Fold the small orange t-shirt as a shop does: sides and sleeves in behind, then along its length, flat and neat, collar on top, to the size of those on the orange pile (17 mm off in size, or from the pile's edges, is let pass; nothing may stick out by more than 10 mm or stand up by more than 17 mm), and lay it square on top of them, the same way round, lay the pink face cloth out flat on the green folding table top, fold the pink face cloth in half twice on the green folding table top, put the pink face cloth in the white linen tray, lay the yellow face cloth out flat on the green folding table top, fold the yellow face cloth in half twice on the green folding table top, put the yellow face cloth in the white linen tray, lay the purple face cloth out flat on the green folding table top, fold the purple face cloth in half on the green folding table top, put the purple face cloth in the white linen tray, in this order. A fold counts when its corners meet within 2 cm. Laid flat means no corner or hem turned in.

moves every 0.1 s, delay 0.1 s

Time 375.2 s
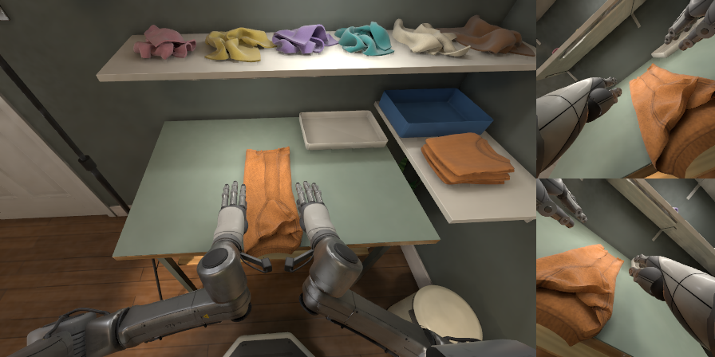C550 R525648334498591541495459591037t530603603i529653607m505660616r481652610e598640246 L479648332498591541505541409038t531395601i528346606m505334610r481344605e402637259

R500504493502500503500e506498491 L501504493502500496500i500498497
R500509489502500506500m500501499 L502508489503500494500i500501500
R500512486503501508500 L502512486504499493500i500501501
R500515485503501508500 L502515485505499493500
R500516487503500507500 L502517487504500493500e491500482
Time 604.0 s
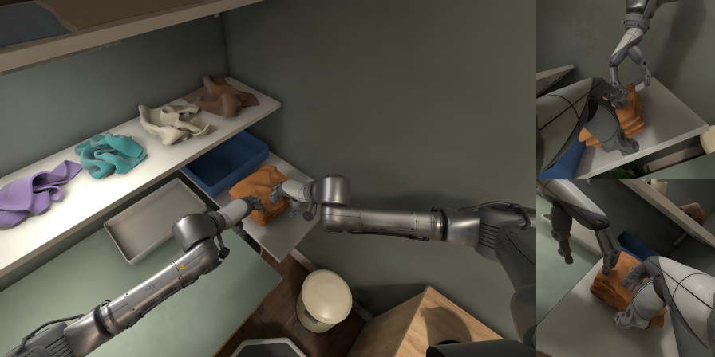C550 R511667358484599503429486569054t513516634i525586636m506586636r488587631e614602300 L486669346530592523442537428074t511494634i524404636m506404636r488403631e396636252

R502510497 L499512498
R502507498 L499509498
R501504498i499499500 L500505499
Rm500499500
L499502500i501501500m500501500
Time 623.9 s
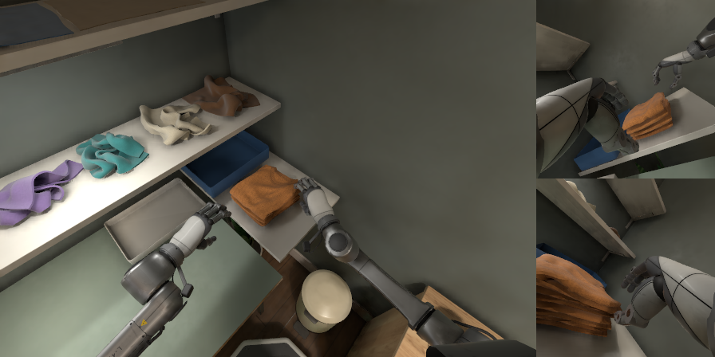C550 R526664369474564573480423560048t513519634i525583636m506583635r489584631e600638253 L463656335535574557460567437074t511494634i525404635m506404635r488403631e395636214

R492513499510497504500
R493510499508498503500
R494507499506499501500
R497504499503499500500
hold
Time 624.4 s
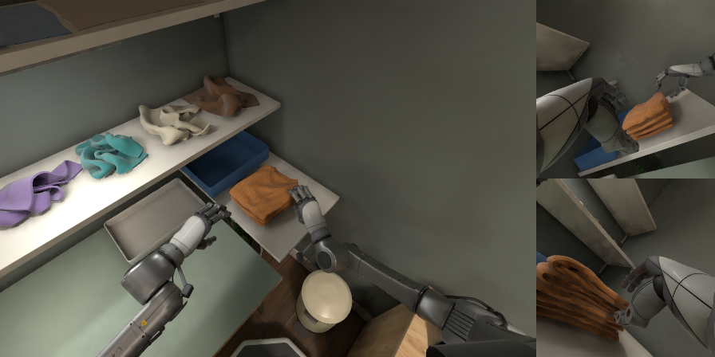C550 R522671369469547582483412544048t513519634i525583636m506583635r489584631e601635263 L462656334535575557460567437074t511494634i525404635m506404635r488403631e395636213

R500499499
hold
hold
R500499501
R500499503
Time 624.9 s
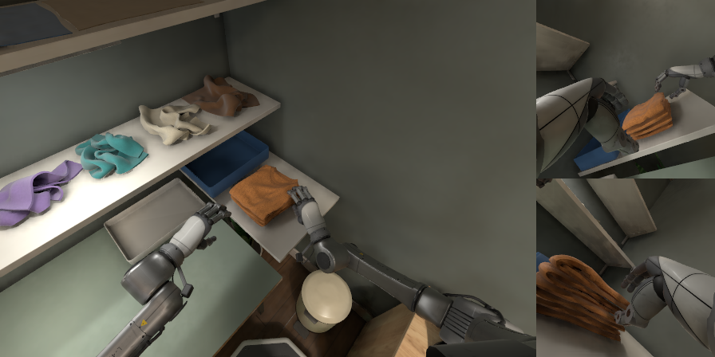C550 R521671369468547582483412544048t513519634i525583636m506583635r489584631e601635264 L462656334535574557460567437074t511494634i525404635m506404635r488403631e395636213

R500499504
R500499505
R500498506
R500498506
R500498506
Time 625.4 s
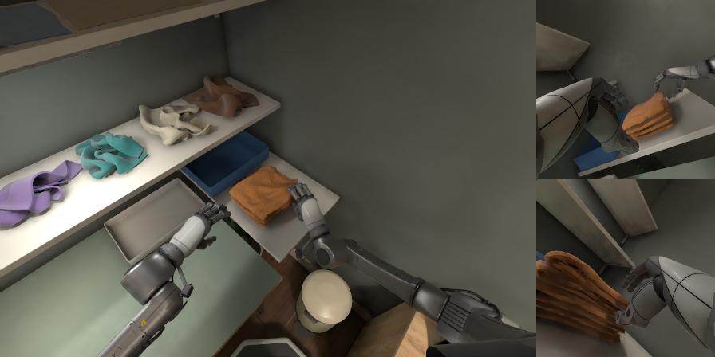C550 R521671372468547582483412544048t513519634i525583636m506583635r489584631e600634267 L462656334535575557460567437074t511494634i525404635m506404635r488403631e395636213

R500498506
R500499506
R500499505
R500498504
R500498502
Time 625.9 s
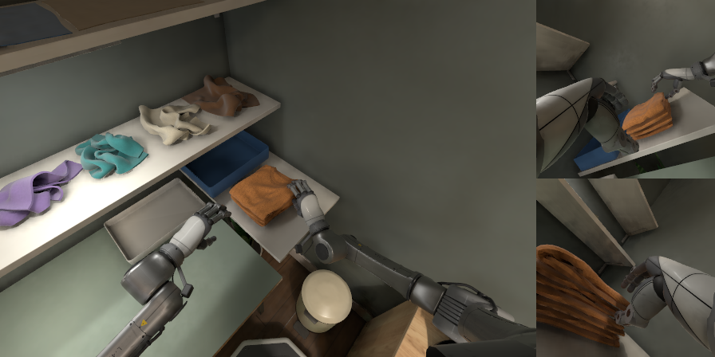C550 R521670375468547582483412544048t513519634i525583636m506583635r489584631e599634270 L462656334535575557460567437074t511494634i525404635m506404635r488403631e395636213

hold
hold
R500494500
R500490501
R500493500
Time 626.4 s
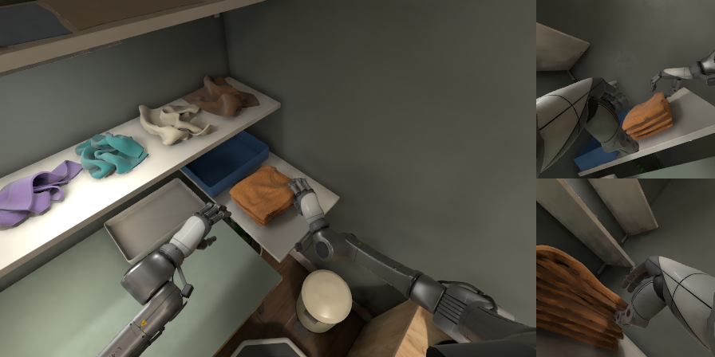C550 R521669377468547582483412544048t513519634i525583636m506583635r489584631e599633270 L462656334535574557460567437074t511494634i525404635m506404635r488403631e395636213

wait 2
Rt500502500i500497500m500498500r500498500
R500499500t501505500i500494500m500495500r500495500
Rt501505500i500494500m500495500r500495500
Rt501504500i500494500m500495500r500495500
Rt501504500i500494500m500495500r500495500
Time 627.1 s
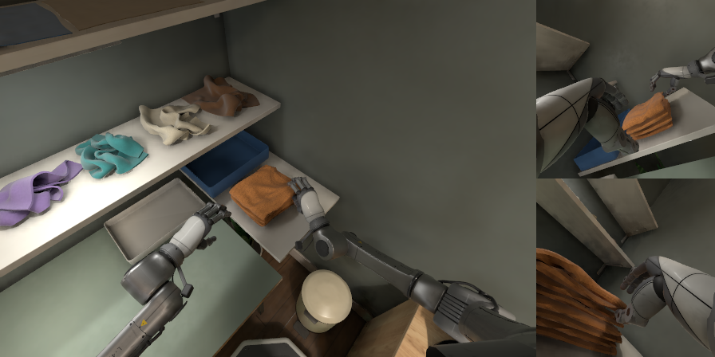C550 R521668377468547582483412544039t514523634i525577636m506579635r489579631e600633270 L462656334535575557460567437074t511494634i525404635m506404635r488403631e395636213

Ri500494500m500495500r500495500
Rt501504500i500493500m500495500r500495500
Rt501504500i500493500m500495500r500495500
Rt501504500i500493500m500495500r500495500
Rt501504500i500493499m500495500r500495500
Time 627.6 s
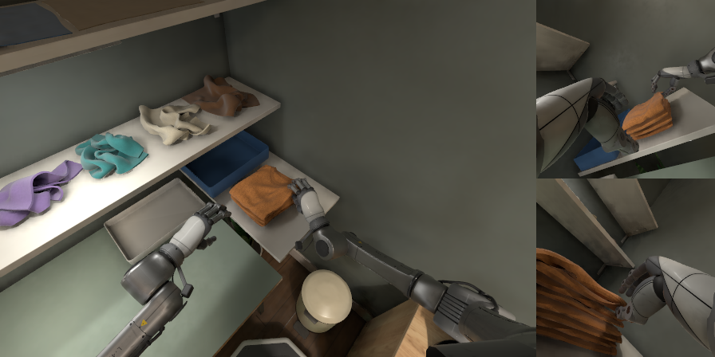C550 R521668377468547582483412544025t515528634i525567636m506571635r489572631e600633270 L462656334535575557460567437074t511494634i525404635m506404635r488403631e395636213

Rt501504500i500493499m500495500r500495500
Rt501504500i500494500m500495500r500495500
Rt501504500i500496500m500495500r500495500
Rt501504500i500495500m500495500r500495500
Rt501504500i500494499m500495500r500495500
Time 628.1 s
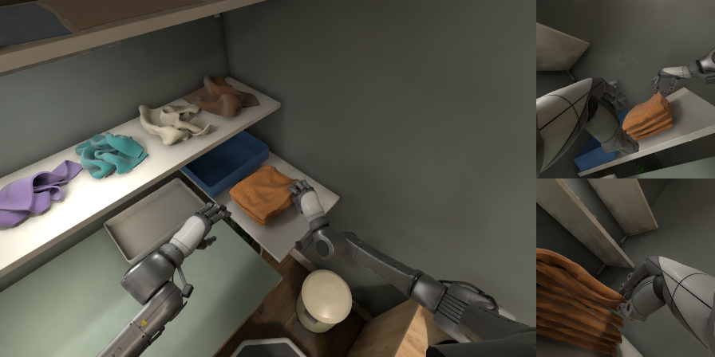C550 R521668377468547582483412544010t516534634i525558636m506563636r489564631e600633270 L462656334535575557460567437074t511494634i525404635m506404635r488403631e395636213

R500500499t501505500m500495500r500495500
Rt501505500m500494500r500494500
R499500499t501506500m500494500r500494500
Rt501507499i499497499m500494499r500494500
R500500500t501506499
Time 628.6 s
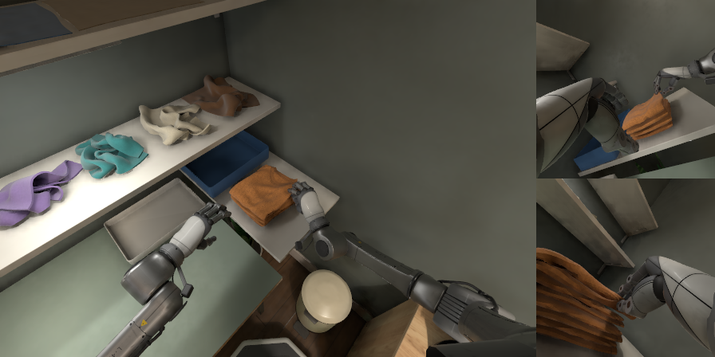C550 R521668377468547582483412544001t516537635i526554635m506555636r489555632e599633270 L462656334535575557460567437074t511494634i525404635m506404635r488403631e395636213

Rt501508498m500497498
R500500499t502513496i498494498m500496498
Rt502516495i497492497m500496497
Rt502515495
Rt502515495i498492497
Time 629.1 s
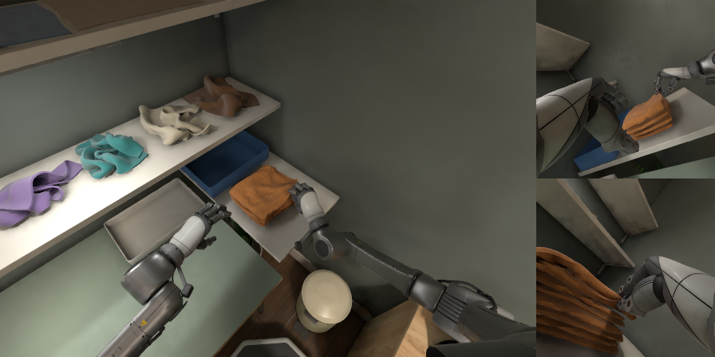C550 R521669377468547582483412544000t517539635i525554636m506553636r489551632e599633271 L462656334535575557460567437074t511494634i525404635m506404635r488403631e395636213

Rt502515495m499495498
Rt502515495
Rt502515495
Rt502515496
Rt502515496
Rt502515495
Rt502515495
R499499500t502515495
R498500501t502515495
R498500501t502515495
R498500501t502515495
R498500501t502515495
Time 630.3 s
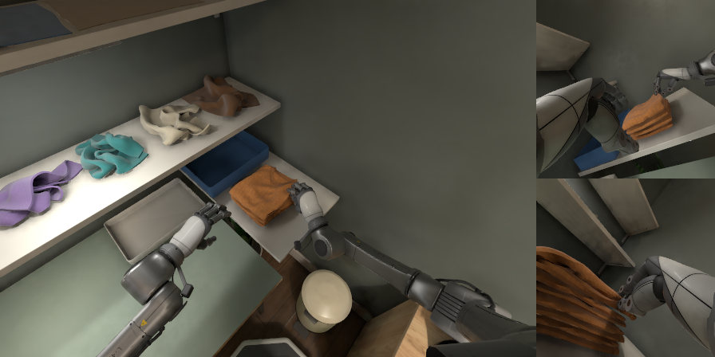C550 R520669378468547582483412544000t517539635i525554636m506554636r489551632e598633271 L462656334535575557460567437074t511494634i525404635m506404635r488403631e395636213

R498500501t502515495
R498500501t502515495
R498500501t502515495
R498500501t502515495
R498499501t502515495
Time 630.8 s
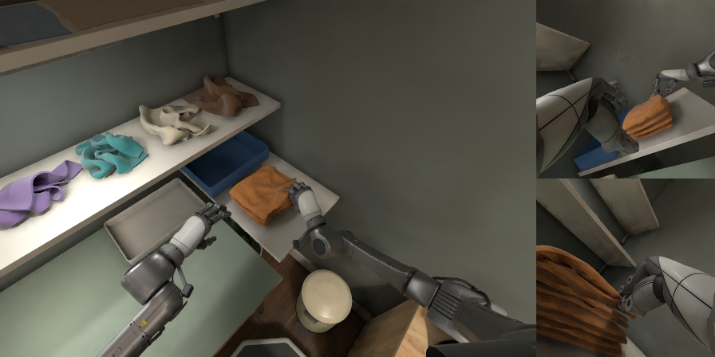C550 R519669379468547582483412544000t517540635i525554636m506554636r489551632e597634272 L462656334535575557460567437074t511494634i525404635m506404635r488403631e395636213

R499499500t502515495
Rt502515495
Rt502515495
Rt502515495
Rt502515496r500501500
Rt501508497i499498499m500501499r500506500
Rt499496499i500513502m500513500r500514501
Rt498488499i500519501m500518500r500518500
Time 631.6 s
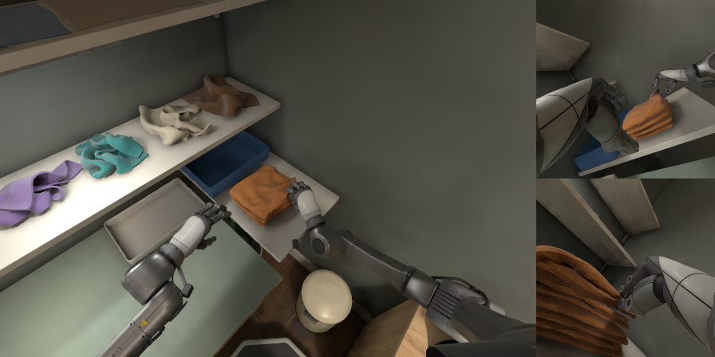C550 R519669379468547582483412544000t517540635i525556636m506555636r489555632e597634273 L462656334535575557460567437074t511494634i525404635m506404635r488403631e395636213

Rt498485500i499518499m500514499r500519500
Rt498490500m500510499r500511499
Rt499491501i500503499m500505500
Rt499492501
Rt498491501
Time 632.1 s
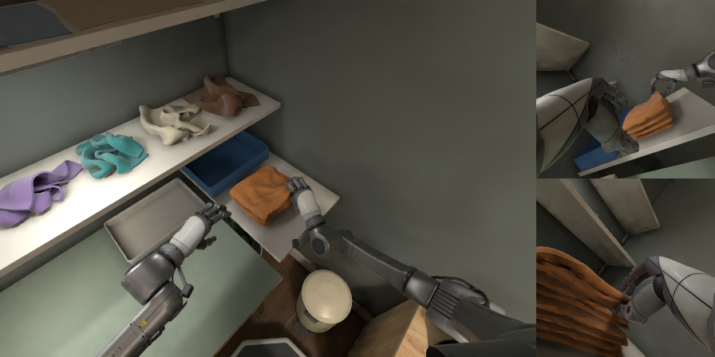C550 R519669379468547582483412543028t515531634i525575636m506574635r489575631e597634273 L462656334535574557460567437074t511494634i525404635m506404635r488403631e395636214

hold
Rt498491501
hold
R500500500t499492501
R500499500
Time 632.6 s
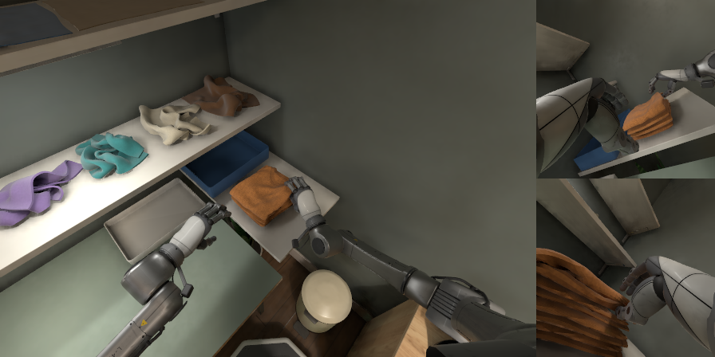C550 R519669379468547582483412544031t515527634i525575636m506575636r489575631e597634273 L462656334535574557460567437074t511494634i525404635m506404635r488403631e395636214

R499497500
R499497501
R499496501
R499496501
R499497500t500498500
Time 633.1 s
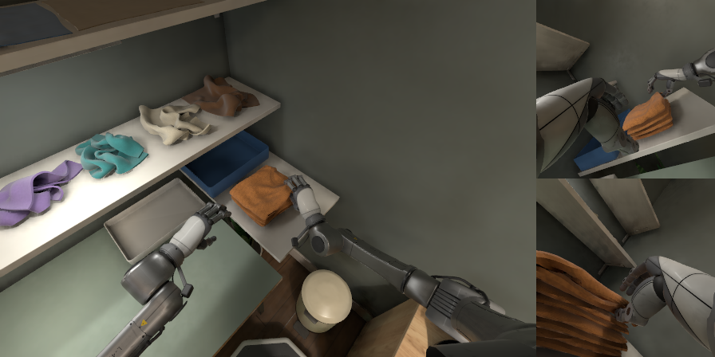C550 R518667380468547582483412544036t514522634i525575636m506575636r489575631e597634273 L462656334535574557460567437074t511494634i525404635m506404635r488403631e395636214

Rt500499500
Rt500501500
Rt500502500
hold
Rt500502500
Rt500503500
Rt500502500i500501500m500501500r500501500
R501499497t500497500i500505500m500505500r500505500
R504499493t499496500i500505500m500505500r500506500
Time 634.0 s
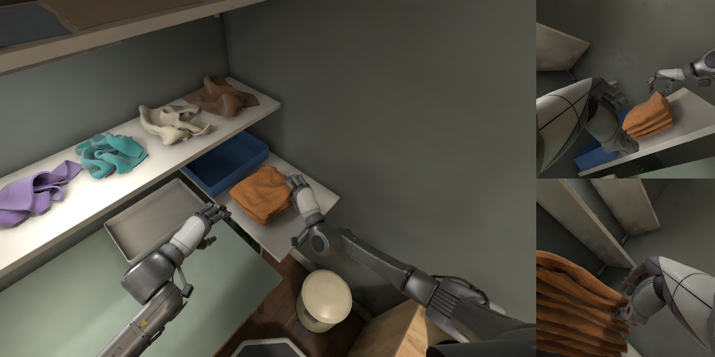C550 R518667380468547582483412544033t514526634i525575636m506575636r489575631e597634273 L462656334535575557460567437074t511494634i525404635m506404635r488403631e395636213

R507500489t499496500i500504500r500504500e504502489
R508501486t499496500e506502487
R508500484499500500500
R509498486498501500500
R510494488496501499500
